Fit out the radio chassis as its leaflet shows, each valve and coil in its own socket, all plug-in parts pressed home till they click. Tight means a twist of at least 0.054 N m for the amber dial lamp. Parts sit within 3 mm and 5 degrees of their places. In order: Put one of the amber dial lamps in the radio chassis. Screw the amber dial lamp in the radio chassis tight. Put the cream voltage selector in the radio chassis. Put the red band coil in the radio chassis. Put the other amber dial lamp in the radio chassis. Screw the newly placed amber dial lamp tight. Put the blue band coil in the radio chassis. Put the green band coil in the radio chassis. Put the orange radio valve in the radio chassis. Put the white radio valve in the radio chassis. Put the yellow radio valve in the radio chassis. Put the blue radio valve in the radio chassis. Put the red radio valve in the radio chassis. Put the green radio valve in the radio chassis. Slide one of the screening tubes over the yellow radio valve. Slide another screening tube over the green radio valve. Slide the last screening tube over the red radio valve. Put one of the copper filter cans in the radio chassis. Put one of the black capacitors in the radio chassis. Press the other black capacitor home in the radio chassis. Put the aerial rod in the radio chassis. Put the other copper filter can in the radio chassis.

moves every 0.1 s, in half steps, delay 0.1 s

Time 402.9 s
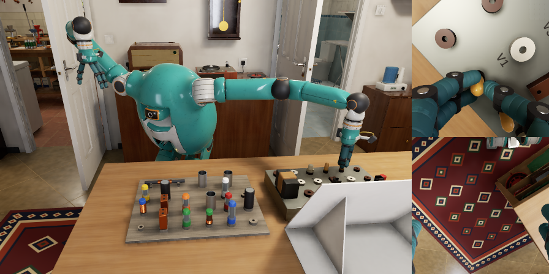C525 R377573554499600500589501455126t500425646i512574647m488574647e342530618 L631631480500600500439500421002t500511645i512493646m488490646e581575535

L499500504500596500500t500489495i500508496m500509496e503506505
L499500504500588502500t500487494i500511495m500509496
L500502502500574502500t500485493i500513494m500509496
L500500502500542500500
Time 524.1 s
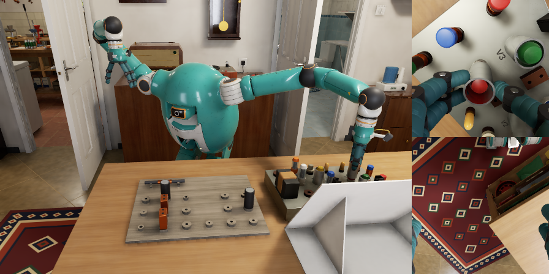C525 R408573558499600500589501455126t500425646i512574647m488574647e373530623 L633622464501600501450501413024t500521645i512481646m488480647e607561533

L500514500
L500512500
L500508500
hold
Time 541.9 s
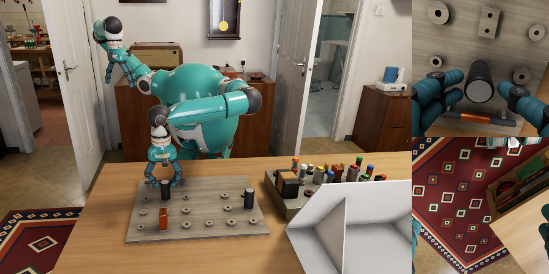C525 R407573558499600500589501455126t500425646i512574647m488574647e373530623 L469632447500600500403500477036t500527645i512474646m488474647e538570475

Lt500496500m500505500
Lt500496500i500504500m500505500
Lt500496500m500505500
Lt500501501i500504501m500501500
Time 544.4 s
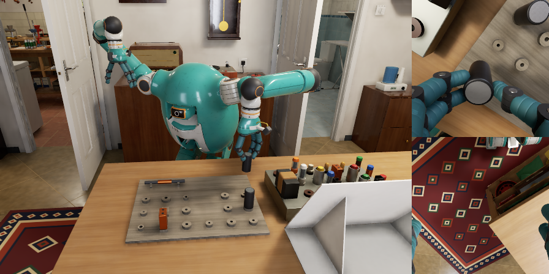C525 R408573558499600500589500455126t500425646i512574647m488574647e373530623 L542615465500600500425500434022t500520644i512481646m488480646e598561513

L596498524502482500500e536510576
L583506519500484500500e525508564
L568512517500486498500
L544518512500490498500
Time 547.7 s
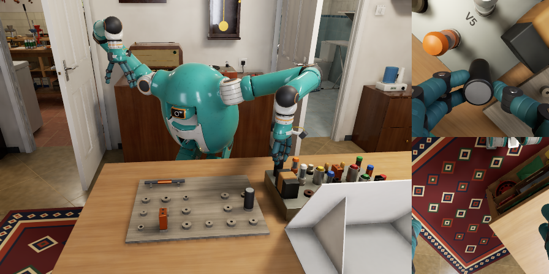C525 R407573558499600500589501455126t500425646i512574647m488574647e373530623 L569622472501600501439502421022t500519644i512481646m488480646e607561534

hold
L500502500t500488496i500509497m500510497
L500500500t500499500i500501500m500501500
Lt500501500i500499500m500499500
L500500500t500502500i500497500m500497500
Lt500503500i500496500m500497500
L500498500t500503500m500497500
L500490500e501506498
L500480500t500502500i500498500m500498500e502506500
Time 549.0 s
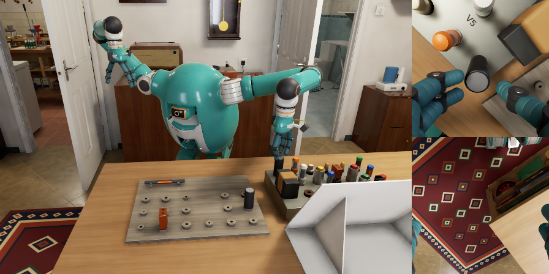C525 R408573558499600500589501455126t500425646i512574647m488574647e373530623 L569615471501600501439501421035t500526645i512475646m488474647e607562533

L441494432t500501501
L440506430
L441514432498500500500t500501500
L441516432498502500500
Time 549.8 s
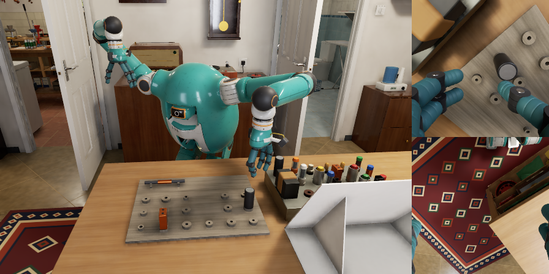C525 R407573558499600500589501455126t500425646i512574647m488574647e373530623 L544617443500600501437501422037t500528645i512474647m488474647e589562501

L479528474
L491524488
L495514497e498496500
hold
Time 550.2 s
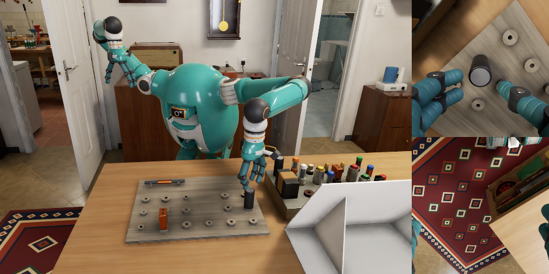C525 R407573558499600500589501455126t500425646i512574647m488574647e373530623 L539623436500600501437501423037t500528645i512474647m488474647e584564495

L500498500
hold
L502502500
L502510500
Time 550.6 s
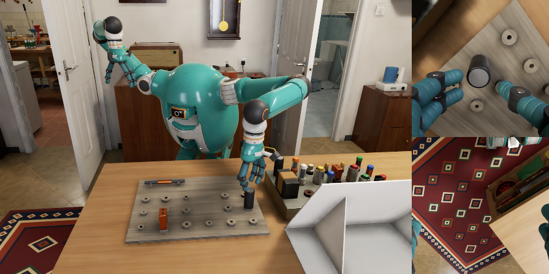C525 R408573558499600500589501455126t500425646i512574647m488574647e373530623 L539623436500600500437500423037t500528645i512474647m488474647e583564495

L500518502
L500526502
L500530500
L500528500
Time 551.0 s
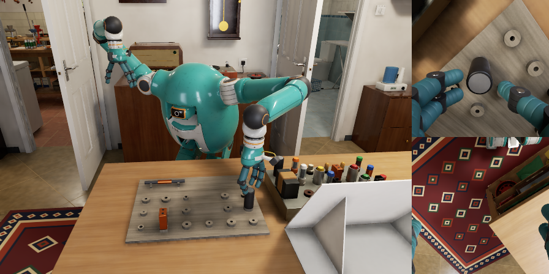C525 R407573558499600500589501455126t500425646i512574647m488574647e373530623 L539628436500600500437500423037t500528645i512474647m488474647e584564495

L500520500
L500510500
hold
hold
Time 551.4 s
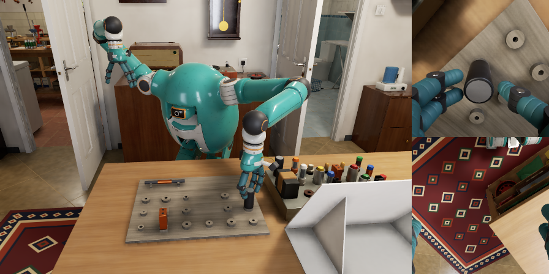C525 R408573558499600500589501455126t500425646i512574647m488574647e373530623 L539632436500600500437500423037t500528645i512474647m488474647e584565494

hold
L501502498t500496500i500506500m500505500
hold
L500502500t500496500i500506500m500505500
Lt500496500i500506499m500505500
Lt500496501i500506500m500505500
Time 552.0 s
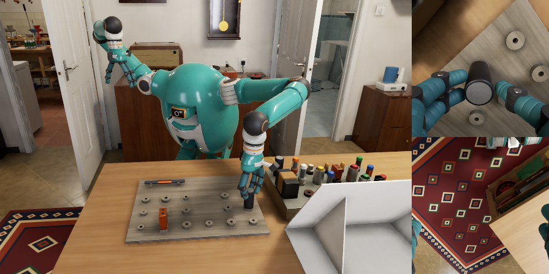C525 R408573558499600500589501455126t500425646i512574647m488574647e373530623 L539632436500600500437500423029t500524645i512479647m488478647e584566494

Lt500501500i500506500m500501500
Lt500496499i500503499m500504499
L500498500t500485494i500510496m500511496
L500490500t500476490i500515493m500517493
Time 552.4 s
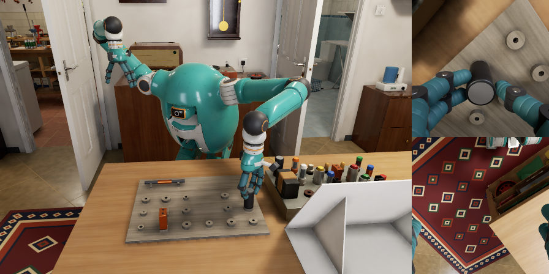C525 R408573558499600500589501455126t500425646i512574647m488574647e373530623 L539632436500600500437500423026t500524646i512482647m488480647e584565494

L500478500t500482493i500512495m500513495
L500460500t500482493i500513495m500515495
L502442500t500482493m500516495
L508422500t500479491i500513495m500519493
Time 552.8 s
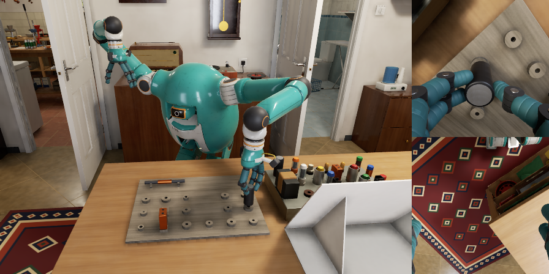C525 R408573558499600500589501455126t500425646i512574647m488574647e373530623 L539627436500600500437500423022t500521645i512485645m488480647e584565495

L516406500t500477490m500522491
L530406503500498500500t500476489i500512495m500524490
L545414506
L565430507
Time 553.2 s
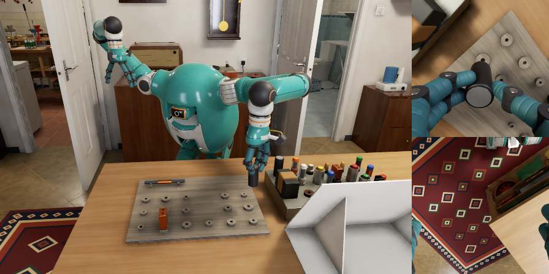C525 R407573558499600500589501455126t500425646i512574647m488574647e373530623 L543608436500600500437500422020t500520644i512487645m488479647e585561497

L582450509
L593476511
L599496511500498498500
L599514511
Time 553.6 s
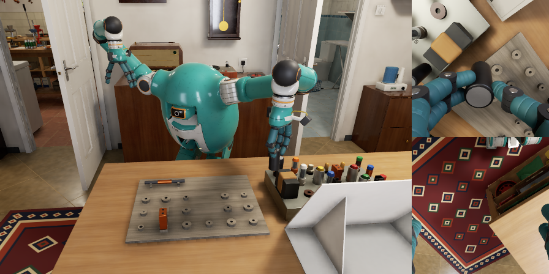C525 R407573558499600500589501455126t500425646i512574647m488574647e373530623 L560597439499600500437500422020t500520644i512487645m488479647e590560503

L593528513
L587546510t500479491i500510497m500522491
L574558509500498500500t500484494i500506498m500519493
L553564506t500483493i500507498m500520492
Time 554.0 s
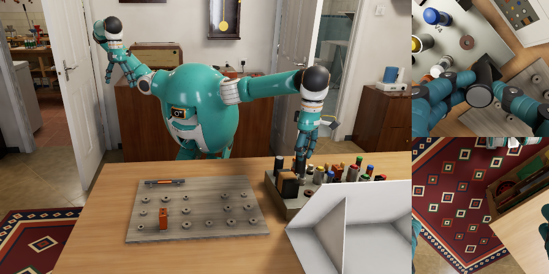C525 R408573558499600500589501455126t500425646i512574647m488574647e373530623 L581603441500600500438500421020t500520644i512487645m488479647e597561512

L530560503t500480492i500509497m500522492
L513548503t500478490i500511496m500524490e508508506
L504532501t500477490
L500516500
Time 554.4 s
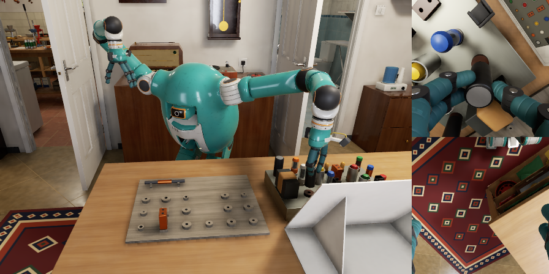C525 R408573558499600500589501455126t500425646i512574647m488574647e373530623 L589616442500600500439500421020t500520645i512487645m488479647e600562515

Lt500482493i500507498m500520492
Lt500484494i500505498m500519493
hold
L500500500
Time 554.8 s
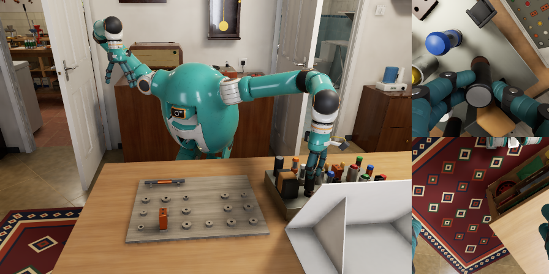C525 R407573558499600500589501455126t500425646i512574647m488574647e373530623 L589618442500600500439500421020t500520645i512487646m488479647e600562516

L500504498503500495500
L499510496506500492500
L499510496
L500510500501500498500
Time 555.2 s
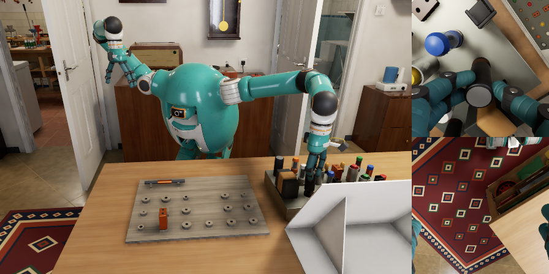C525 R408573558499600500589501455126t500425646i512574647m488574647e373530623 L589619442503600502439504421020t500520645i512487645m488479647e599562514

L500516502
L500524500t500483493i500506498m500520492
L502524500t500480492i500508498m500522491
Lt500478490i500510497m500524490
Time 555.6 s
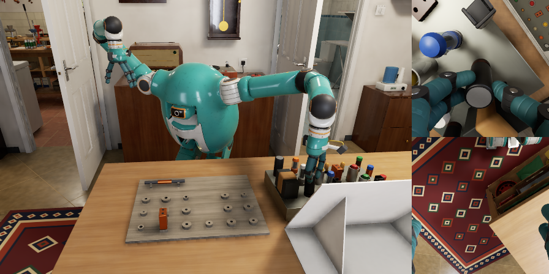C525 R407573558499600500589501455126t500425646i512574647m488574647e373530623 L589621442504600502439504421020t500520645i512487645m488479647e599562513

Lt500477490m500525490
L500512502
Li500511496
L500516502
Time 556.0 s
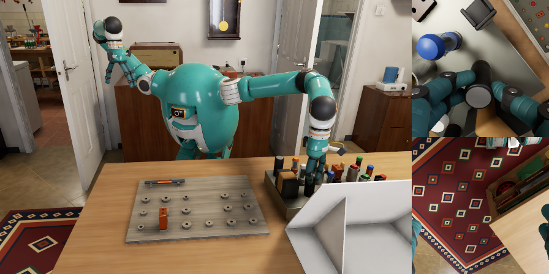C525 R407573558499600500589501455126t500425646i512574647m488574647e373530623 L589622442504600502439504421020t500519644i512487645m488479646e599562513

L500522502
L500526502i500515494m500522492
L500530502
hold
hold
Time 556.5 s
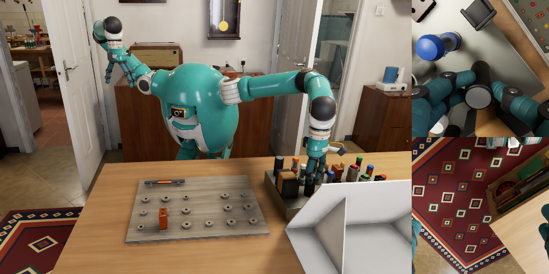C525 R407573558499600500589500455126t500425646i512574647m488574647e373530623 L589622442504600501439504421019t500519644i512487645m488479646e599562513

L499520502
L499512502
L499510502
L499508502
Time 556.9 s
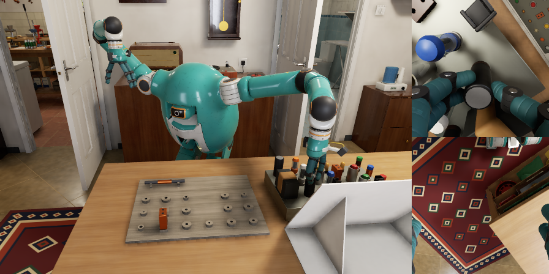C525 R407573558499600500589501455126t500425646i512574647m488574647e373530623 L589622442504600502439504421019t500519644i512487645m488479646e599562513

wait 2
L499516502
L499524502
L499530502
L499536502
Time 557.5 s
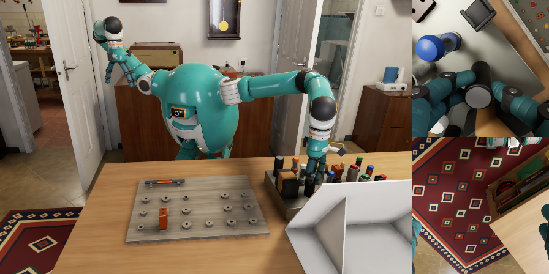C525 R407573558499600500589500455126t500425646i512574647m488574647e373530623 L589622442504600502439504421019t500519644i512487645m488478646e599562513

L499538504
L499534504
L497520505
L497508505
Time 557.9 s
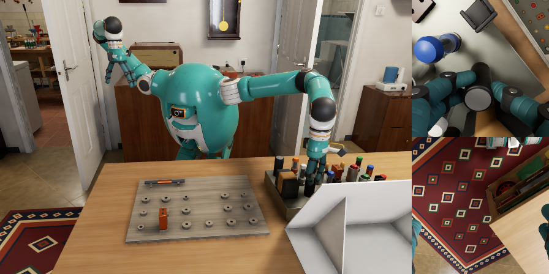C525 R407573558499600500589500455126t500425646i512574647m488574647e373530623 L589623442504600501439503421019t500519644i512487644m488478646e599562513

L497506503
L497506503
hold
L499506502
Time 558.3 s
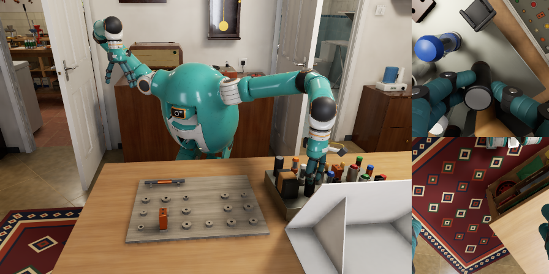C525 R407573558499600500589501455126t500425646i512574647m488574647e373530623 L589622442504600502439504421019t500519644i512487645m488478646e599562513

hold
hold
L499496502
L499486502
L499480502
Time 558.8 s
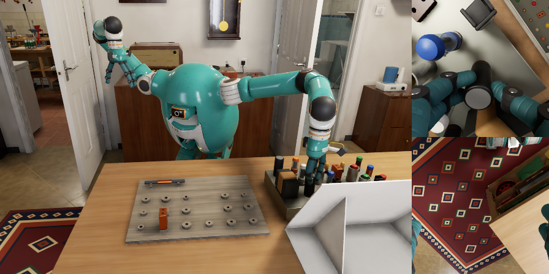C525 R408573558499600500589501455126t500425646i512574647m488574647e373530623 L589622442504600503439505421019t500519644i512488645m488478647e599562513

L499478502
L499484502
Lt500483493i500510496m500518494
L501502498t500485494i500508496m500517494
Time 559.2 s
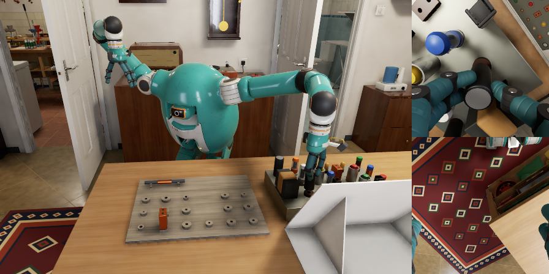C525 R407573558499600500589501455126t500425646i512574647m488574647e373530623 L589619442504600502439505421019t500519644i512488645m488478647e599562514

hold
L500500500500498500500
L502502500503492503500
L505504497504488507500
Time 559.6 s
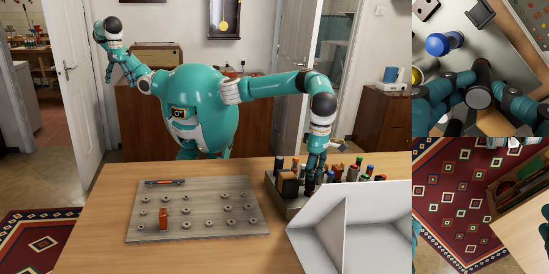C525 R407573558499600500589501455126t500425646i512574647m488574647e373530623 L589619442504600503440505420020t500519644i512487645m488478647e599562513

L507508496503488505500
L505508497503488503500
L501510498
L500512500500498502500
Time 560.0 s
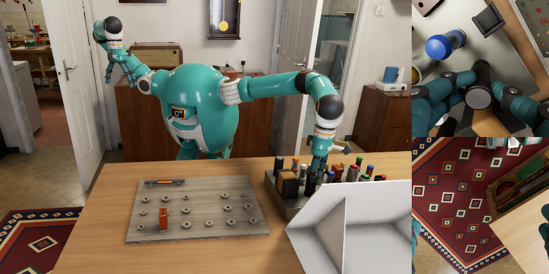C525 R408573558499600500589501455126t500425646i512574647m488574647e373530623 L590620441499600506447505415020t500519644i512487645m488478647e598562512

L500516502t500483493i500509497m500518494
L502520500t500481492i500511496m500520493
L502520500t500478490i500513495m500522492
Li500514495
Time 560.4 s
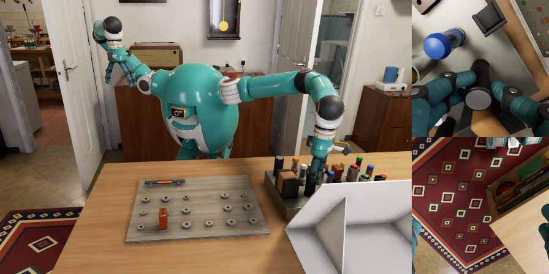C525 R407573558499600500589500455126t500425646i512574647m488574647e373530623 L590621441499600505448504415019t500519644i512487644m488478647e598562512

Lt500478490
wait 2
L502512500
L502504500
L502500500
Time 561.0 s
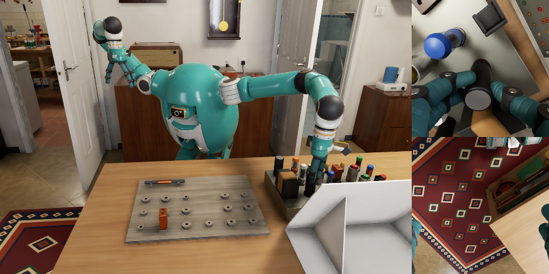C525 R407573558499600500589500455126t500425646i512574647m488574647e373530623 L590621442499600505448504415019t500519644i512487644m488478647e598562512

L500496500
L498496500
Lt500483494i500510496m500519494
L500498500t500485495i500509497m500517495
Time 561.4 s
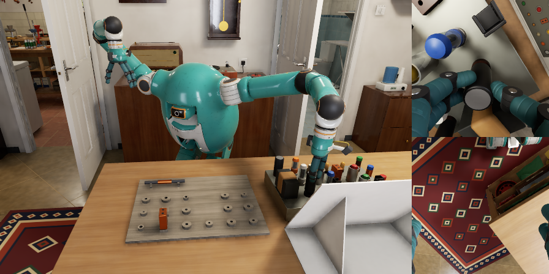C525 R408573558499600500589501455126t500425646i512574647m488574647e373530623 L590620441499600506447504415019t500519644i512488645m488478647e598562512

hold
Lt500484494
L500504500
L500506500
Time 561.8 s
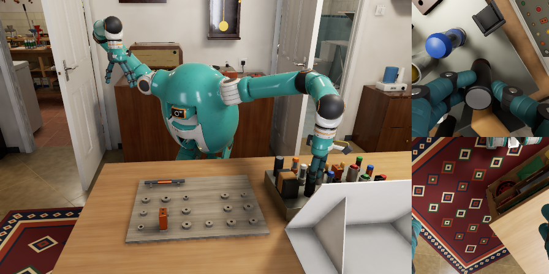C525 R408573558499600500589501455126t500425646i512574647m488574647e373530623 L590620441499600506447504415020t500520645i512488645m488478647e598562512

L500508500
L500510500
L500512500t500483493i500509496m500518494
L500514500t500481491i500511495m500520493
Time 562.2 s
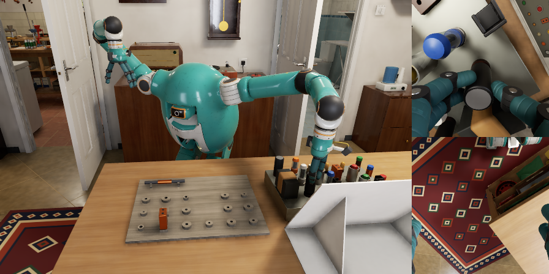C525 R407573558499600500589501455126t500425646i512574647m488574647e373530623 L590621441499600506447504415020t500519645i512488645m488478647e598562512

Lt500478490i500513494m500522492
Lt500478490i500514494
Lm500523491
hold
Lt500483493i500511496m500518494
L502506500t500494498i500504499m500506499
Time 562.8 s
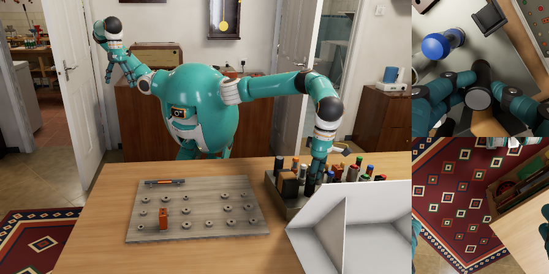C525 R407573558499600500589501455126t500425646i512574647m488574647e373530623 L590622442499600506447504415019t500519644i512487645m488478647e598562512

L502502500t500501500i500499500m500499500
L500500500t500502500i500498500m500498500
Lt500503500i500497500m500497500
Lt500504500i500496500m500496500
Lt500506500i500489501m500496499
L498496500496502499500t500504500m500498499
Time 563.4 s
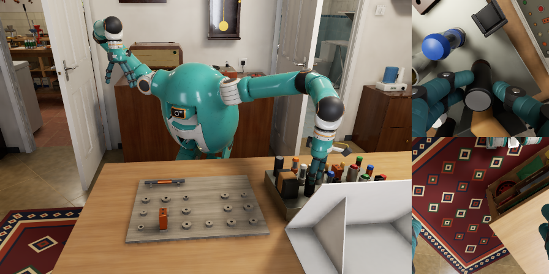C525 R408573558499600500589501455126t500425646i512574647m488574647e373530623 L590622442499600506447504415026t500523644i512485645m488475647e598562512

L496494501494506499500t500503501i500492501m500500499
L497492503494506499500i500496501m500501500
L497494503494506499500
L497498503496504499500
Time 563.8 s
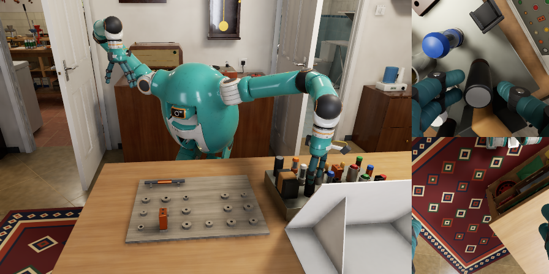C525 R408573558499600500589501455126t500425646i512574647m488574647e373530623 L589620442500600502445502417036t500527645i512475646m488473646e599562514

Li500499500
L500500500
hold
Lt500496500i500504500m500504500
L499502502497500497500t500495500m500505500
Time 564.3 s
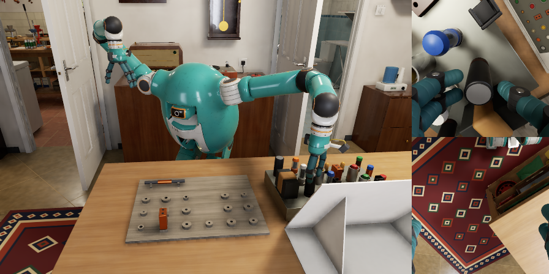C525 R408573558499600500589501455126t500425646i512574647m488574647e373530623 L589620442500600500443500418037t500528645i512474646m488473647e600561515

L495504503494500493500t500495500i500505500m500505500
L495504503497500495500t500495500i500505500m500505500
Lt500495500i500505500m500505500
Lt500501500i500505500m500500499
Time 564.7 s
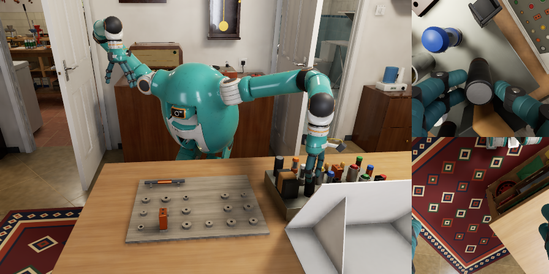C525 R407573558499600500589501455126t500425646i512574647m488574647e373530623 L588621443503600498443500418027t500523645i512479646m488478647e600561516

Lt500501500i500505500
Lt500490497i500506498m500508498
L502502500t500479492i500511496m500515496
L503502497503500503500t500481493i500509496m500513497
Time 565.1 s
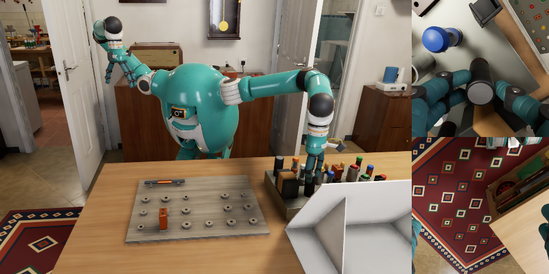C525 R408573558499600500589501455126t500425646i512574647m488574647e373530623 L588621443504600498443500418025t500523646i512482647m488479646e600561516

L505502497504500507500i500511496m500514496
L503504497503500505500t500482493i500512495m500515495
L501506498t500481492i500514495m500517494
Lt500479491i500515494m500518494
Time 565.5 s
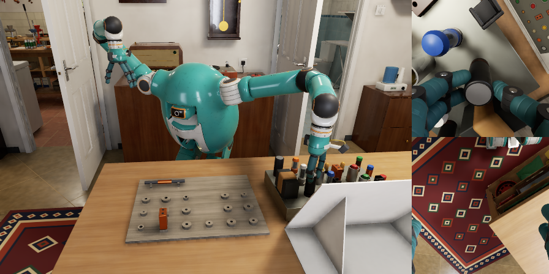C525 R407573558499600500589501455126t500425646i512574647m488574647e373530623 L589621442500600500443500418022t500520645i512482646m488479646e600561515

Lt500476489i500517493m500520492
Lm500521492
Lt500476489
L500506500
L502512500
L502518500
L502526500
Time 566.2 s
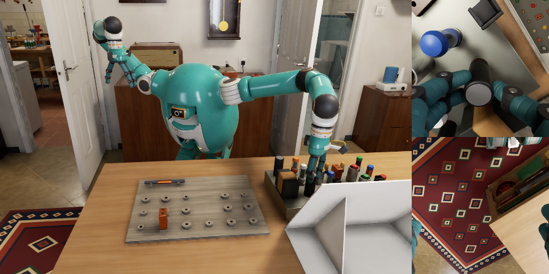C525 R407573558499600500589501455126t500425646i512574647m488574647e373530623 L589621442500600500443500418021t500520645i512483646m488480646e600561515

L502530500
L502526500
L500526500
L500528500
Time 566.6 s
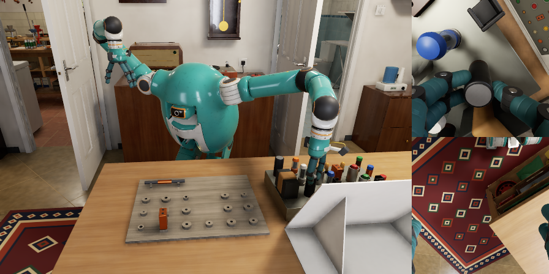C525 R407573558499600500589500455126t500425646i512574647m488574647e373530623 L589622442500600499444499417021t500519644i512482645m488479645e600561515

L502526500
L502516500
L500508500
L500504500
hold
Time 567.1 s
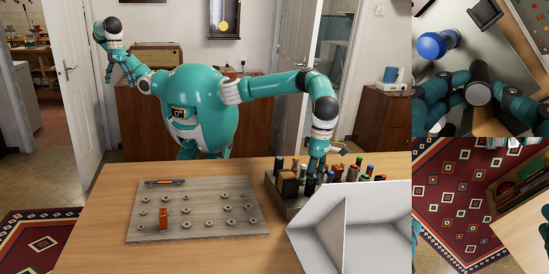C525 R407573558499600500589501455126t500425646i512574647m488574647e373530623 L589622442500600500443500418021t500519644i512482646m488479646e600562515

L500504500
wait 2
L500502500t500488495i500509497m500511497
L500500500t500501500i500501500m500501500
Lt500501500i500499500m500499500
L500500500t500502500i500497500m500497500
Lt500502500i500497500m500497500
L500498500
L500488500
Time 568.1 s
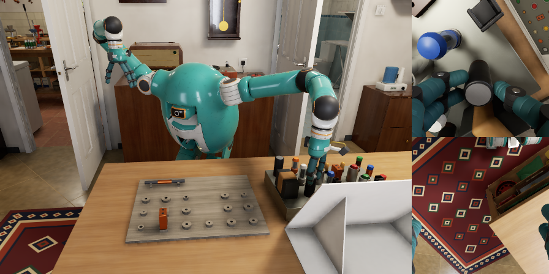C525 R408573558499600500589501455126t500425646i512574647m488574647e373530623 L589622442500600500443500418028t500523645i512479646m488476646e600561515

L500476500t500502500i500497500
L496460501500498500500t500502500
L486450503500496500500t500502500i500497500
L451460512500492500500e500502498
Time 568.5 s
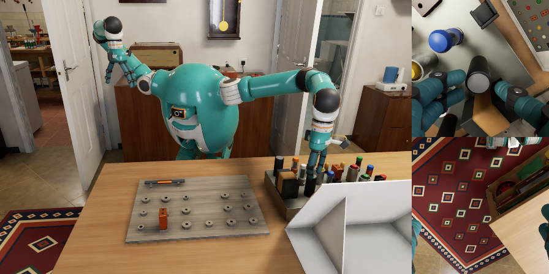C525 R408573558499600500589501455126t500425646i512574647m488574647e373530623 L589615442500600500444500417032t500525645i512476646m488475646e600561515

L414480518500486500500t500501501e499506494
L396496523500484500500
L397508524502484500500
L397516524502484500500
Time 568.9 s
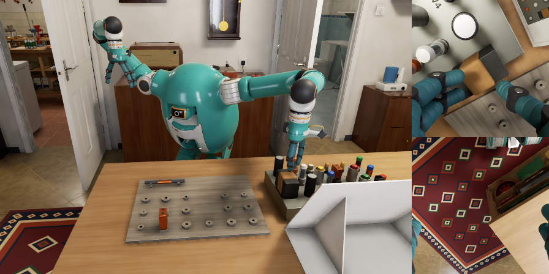C525 R407573558499600500589501455126t500425646i512574647m488574647e373530623 L570612446500600500453500412034t500526646i512475646m488475646e599562514

L396518523500484502500
L396516523500484502500
L397516524500482500500
L397518524500482500500
